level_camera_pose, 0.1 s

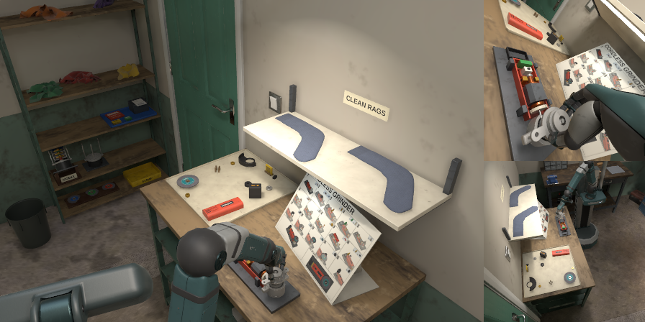R 87 1033 939, 7 100 -2, 41 -1 91, 43, tips 15 17 124, 21 75 125, 4 74 125. Base. Camera 1139, -1 54 84, 100 2 0
R522758485507600498541499591043t500500500i500500500m500500500 B500500500

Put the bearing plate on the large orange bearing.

R522760485507600498541499591028t501516497i500490498m500494498
